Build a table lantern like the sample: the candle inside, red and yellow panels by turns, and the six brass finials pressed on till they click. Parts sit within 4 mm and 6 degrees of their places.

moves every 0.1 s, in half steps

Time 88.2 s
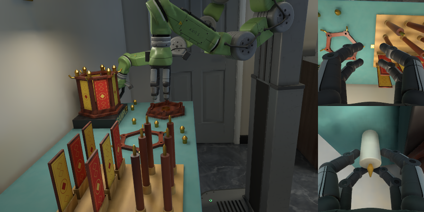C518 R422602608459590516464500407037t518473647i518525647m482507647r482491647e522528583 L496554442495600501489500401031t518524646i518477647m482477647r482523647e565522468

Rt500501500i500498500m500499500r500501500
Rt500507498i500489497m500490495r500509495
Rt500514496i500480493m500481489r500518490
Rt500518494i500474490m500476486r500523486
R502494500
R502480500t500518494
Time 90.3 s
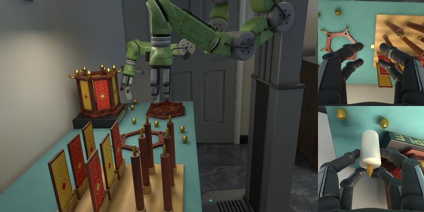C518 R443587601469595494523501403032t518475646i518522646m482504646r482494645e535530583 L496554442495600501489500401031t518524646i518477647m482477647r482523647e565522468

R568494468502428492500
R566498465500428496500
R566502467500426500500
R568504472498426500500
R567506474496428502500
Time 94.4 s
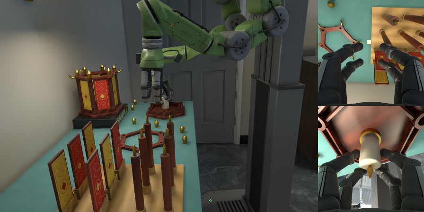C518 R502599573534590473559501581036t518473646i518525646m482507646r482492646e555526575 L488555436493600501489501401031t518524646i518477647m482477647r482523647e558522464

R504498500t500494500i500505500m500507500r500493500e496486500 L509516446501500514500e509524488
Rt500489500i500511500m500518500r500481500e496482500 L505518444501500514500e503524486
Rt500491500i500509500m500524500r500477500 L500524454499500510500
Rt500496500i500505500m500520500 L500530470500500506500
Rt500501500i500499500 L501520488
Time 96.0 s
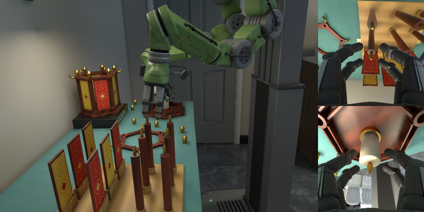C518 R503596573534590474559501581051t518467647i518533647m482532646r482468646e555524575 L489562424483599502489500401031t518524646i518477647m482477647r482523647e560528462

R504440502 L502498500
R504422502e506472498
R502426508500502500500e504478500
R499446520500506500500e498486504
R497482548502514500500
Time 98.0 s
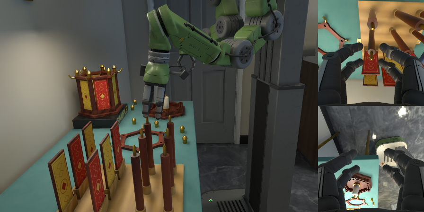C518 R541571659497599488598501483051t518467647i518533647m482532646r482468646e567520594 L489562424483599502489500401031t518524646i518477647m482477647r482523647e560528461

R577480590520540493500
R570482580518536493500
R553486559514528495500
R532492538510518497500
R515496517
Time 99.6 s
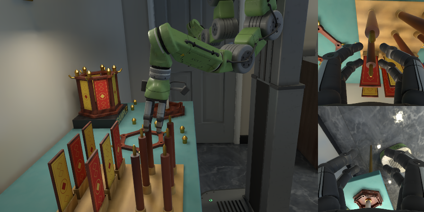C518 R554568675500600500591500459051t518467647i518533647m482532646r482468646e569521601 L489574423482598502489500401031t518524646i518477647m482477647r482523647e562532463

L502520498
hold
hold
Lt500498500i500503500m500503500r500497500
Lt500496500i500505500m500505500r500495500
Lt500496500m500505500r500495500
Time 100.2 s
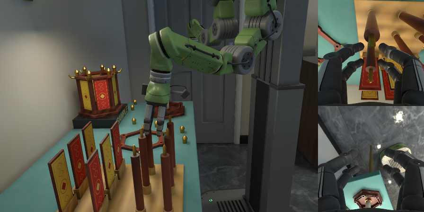C518 R554568675500600500591500459051t518467647i518533647m482532646r482468646e569521601 L489576423482598502489500401025t518521646i518480647m482480647r482520647e562533463

Lt500496500i500505500m500505500r500495500
Lt500496500i500505500m500505500r500495500
Lt500496500i500505500m500505500r500495500
Lt500496500i500505500m500501500r500499500
Lt500496500i500505500
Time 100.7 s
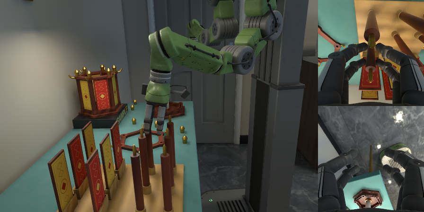C518 R554568675500600500591500459051t518467647i518533647m482532646r482468646e569521601 L489576423482598502489500401012t518515646i518487647m482483647r482517647e562533463

Lt500496500i500505500r500500499
Lt500496500i500505500
Lt500496501i500505500
Lt500496501i500505500
Lt500495500i500504500
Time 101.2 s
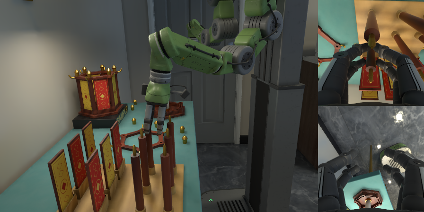C518 R554568675500600500591500459051t518467647i518533647m482532646r482468646e569521601 L489576423482598502489500401000t518509647i518494647m482483647r482518647e562533463

Li500501500m500502500
Lt500494497i500508496m500510497r500491497
Lt500488493i500519489m500521491r500480492
L502498498t500486492i500521487m500523489r500478490
L502490498t500494497i500511495m500512495r500488496
L502478498t500500499i500503499m500504499r500496499
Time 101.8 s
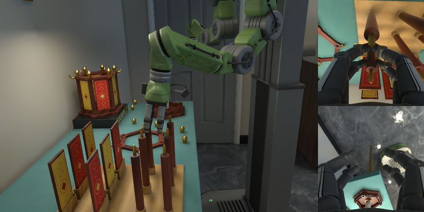C518 R554568675500600500591500459051t518467647i518533647m482532646r482468646e569521601 L489575423482598502489500401000t518506646i518495646m482485646r482517646e562533463

L502464500i500502499
L502454500t500500499
L502458500m500505498
L502470498
L502484498t500498499
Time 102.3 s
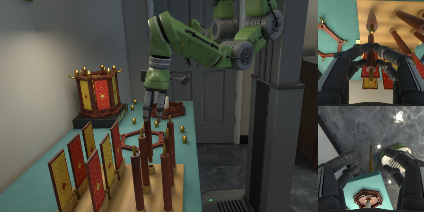C518 R554568675500600500591500459051t518467647i518533647m482532646r482468646e569521601 L489566423482598502489500401000t518509646i518495646m482484647r482517647e561530462

hold
hold
hold
hold
hold
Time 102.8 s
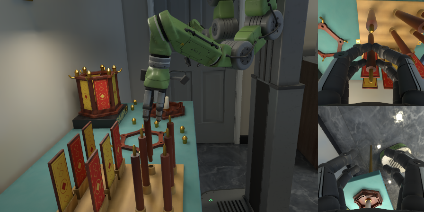C518 R554568675500600500591500459051t518467647i518533647m482532646r482468646e569521601 L489566423482598502489500401000t518508646i518495646m482484647r482517647e561529462

hold
Li500503499
hold
hold
Lt500497499
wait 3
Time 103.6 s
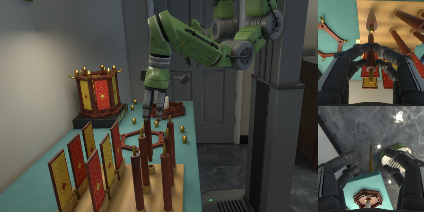C518 R554568675500600500591500459051t518467647i518533647m482532646r482468646e569521601 L489566423482598502489500401000t518508646i518495646m482484647r482517647e560529462

hold
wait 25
L502490502
L500482508
L499476524
L498478544500504498500
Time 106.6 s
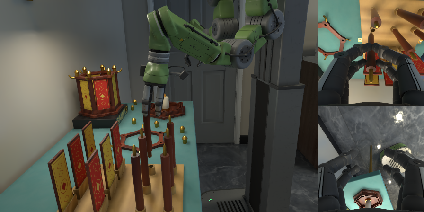C518 R554568675500600500591500459051t518467647i518533647m482532646r482468646e569521601 L488562427482598502489500401000t518508646i518495646m482484647r482517647e561528462

L496484572500506498500
L493494594500508498500
L492504614500510498500
L491506624500512498500
L495502630502512498500
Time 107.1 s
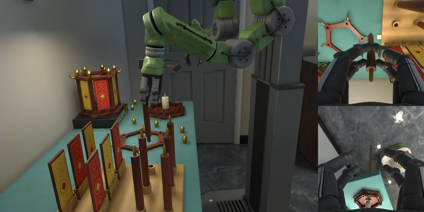C518 R554568676500600500591500459051t518467647i518533647m482532646r482468646e569521601 L486562454485599502480499402000t518508646i518495646m482484647r482517647e564529469

L495496630502512498500
L497492630502512500500
L497490630502512502500
L499492630502512502500
L499496630504512502500
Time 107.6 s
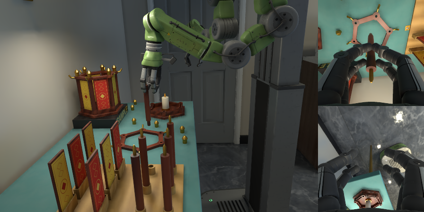C518 R554568676500600500591500459051t518467647i518533647m482532646r482468646e569521601 L485560488485599503470498404000t518508646i518495646m482484647r482517647e564530474

L501498630504512504500
L503500630504512504500e482504529
L509500631504512504500e480500533
L513500631504512504500
L517500629504510504500
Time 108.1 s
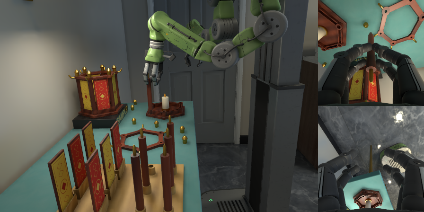C518 R554568676500600500591500459051t518467647i518533647m482532646r482468646e569521601 L486560523482598506461498408000t518508646i518495646m482484647r482517647e559531482

L519500627504510504500
L519500629504512504500
L517502629506512506500
L515502629508512506500
L515502631506512508500
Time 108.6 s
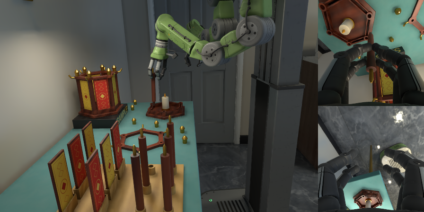C518 R554568676500600500591500459051t518467647i518533647m482532646r482468646e569521601 L491561556478597510452499412000t518508646i518495646m482484647r482517647e553531497

L523498629504512504500
L531494626504512502500
L544490616502512498500
L552492607498510494500
L549498587496508492500
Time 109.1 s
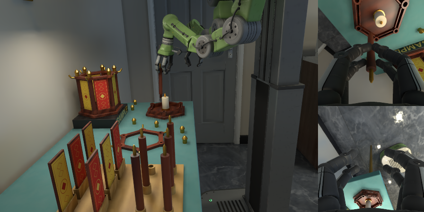C518 R554568676500600500591500459051t518467647i518533647m482532646r482468646e569521601 L501561587481598511444498417000t518508646i518495646m482484647r482517647e551525515

L543506566496508492500
L528518542
L517522523500504498500
L508518506
L502506500
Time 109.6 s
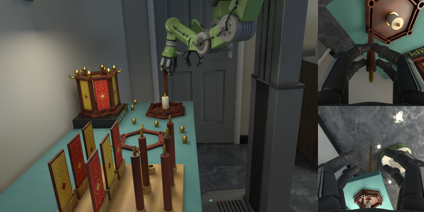C518 R554568676500600500591500459051t518467647i518533647m482532646r482468646e569521601 L506565596484598510441498419000t518508646i518495646m482484647r482517647e551522523

hold
L502498498
hold
hold
hold
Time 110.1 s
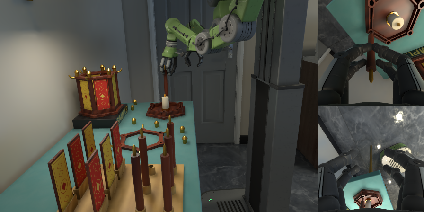C518 R554568676500600500591500459051t518467647i518533647m482532646r482468646e569521601 L506565596484598510441499419000t518508646i518495646m482484647r482517647e551522523

hold
L500498494
hold
L502498496
hold
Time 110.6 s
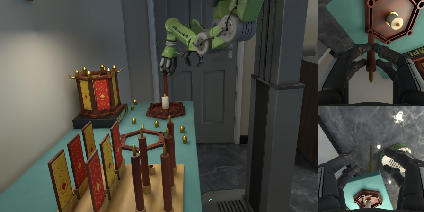C518 R554568676500600500591500459051t518467647i518533647m482532646r482468646e569521601 L506565595484598510441499419000t518508646i518495646m482484647r482517647e551523523

hold
hold
hold
hold
hold
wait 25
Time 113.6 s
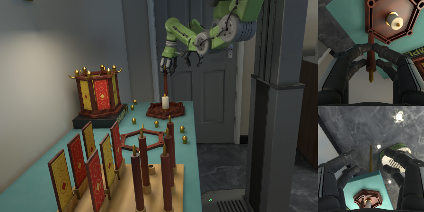C518 R554568676500600500591500459051t518467647i518533647m482532646r482468646e569521601 L506565595484598510441499419000t518508646i518495646m482484647r482517647e551523523

Le500488498
L504504498
L506508496
L506510494
L504504498
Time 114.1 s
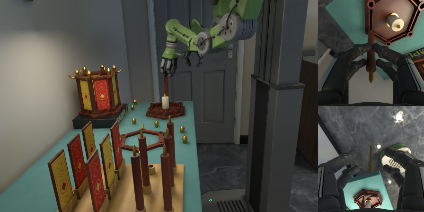C518 R554568676500600500591500459051t518467647i518533647m482532646r482468646e569520601 L506567595484598510441499419000t518508646i518495646m482484647r482517647e551522522

hold
L502498498
hold
hold
hold
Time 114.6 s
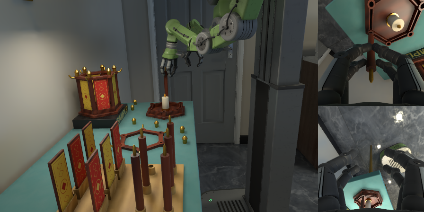C518 R554568676500600500591500459051t518467647i518533647m482532646r482468646e569520601 L506567595484598510441499419000t518508646i518495646m482484647r482517647e551522522

hold
hold
hold
hold
hold
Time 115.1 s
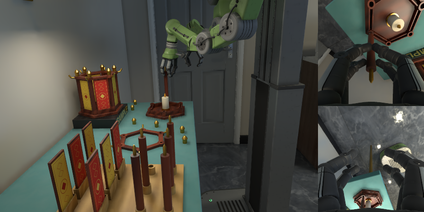C518 R554568676500600500591500459051t518467647i518533647m482532646r482468646e569520601 L506567595484598510441499419000t518508646i518495646m482484647r482517647e551522522

hold
hold
hold
hold
hold
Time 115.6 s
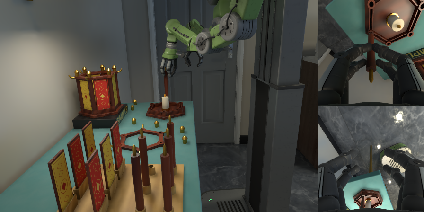C518 R554568676500600500591500459051t518467647i518533647m482532646r482468646e569520601 L506567595484598510441499419000t518508646i518495646m482484647r482517647e551522522

hold
hold
hold
hold
hold
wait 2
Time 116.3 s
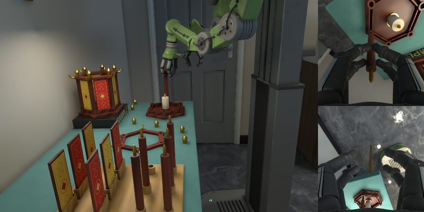C518 R554568676500600500591500459051t518467647i518533647m482532646r482468646e569520601 L506567595484598510441499419000t518508646i518495646m482484647r482517647e551522522

hold
hold
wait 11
L502502498
L502508498
L502510498
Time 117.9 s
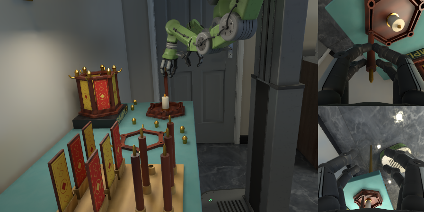C518 R554568676500600500591500459051t518467647i518533647m482532646r482468646e569520601 L506568595484598510441499419000t518508646i518495646m482484647r482517647e551522522

L502510498
L502514498
L504520496
L504520496
L502516498
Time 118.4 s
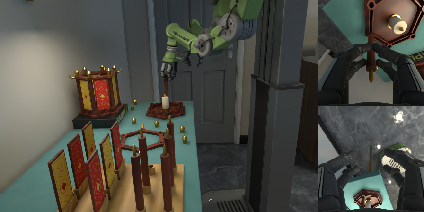C518 R554568676500600500591500459051t518467647i518533647m482532646r482468646e569520601 L507573595484598510441499419000t518508646i518495646m482484647r482517647e552524521

L502510498
hold
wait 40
Lt500501500i500500499m500503499r500497499
Lt500508501i500491501m500498500r500501500
Lt500514501i500484501m500494500r500505500
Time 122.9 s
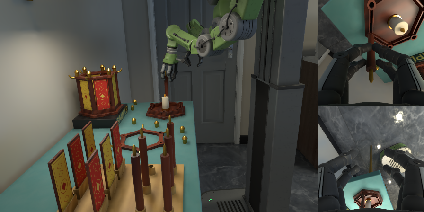C518 R554568676500600500591500459051t518467647i518533647m482532646r482468646e569520601 L507574595484598510441499419000t518510646i518494646m482484647r482518647e552525521

Lt500514501i500483501m500493500r500506500
Lm500494500
hold
Lt500501500
hold
